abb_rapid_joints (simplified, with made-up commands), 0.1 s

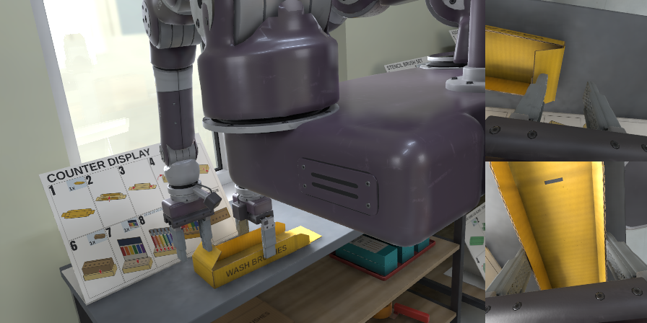R joints -17 81 17 63 0 18 -71, 475 -65 35, 1 0 -100, -100 4 -1, 94. L joints -13 71 21 68 -1 20 12, 483 91 81, -1 1 -100, 3 100 1, 50. Torso joints 849. Base. Camera -239 431 502, 79 -54 -29, -59 -80 -11
T_ROB_R: MoveAbsJ [-16.7,81.0,17.4,62.9,-0.3,17.9,-70.7], v10, fine, tool0;
T_ROB_R: g_MoveTo 94.0;
T_ROB_L: MoveAbsJ [-13.2,71.1,21.2,67.5,-0.8,20.5,12.0], v10, fine, tool0;
T_ROB_L: g_MoveTo 50.2;
Set_torso [849.3];
Set_base [0.0,0.0,0.0];

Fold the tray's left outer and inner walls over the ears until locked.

T_ROB_R: MoveAbsJ [-16.7,80.9,17.4,62.9,-0.2,17.9,-70.9], v10, fine, tool0;
T_ROB_L: MoveAbsJ [-14.2,74.0,20.7,65.1,-0.4,20.4,12.7], v150, fine, tool0;
Set_base [0.1,0.1,0.0];
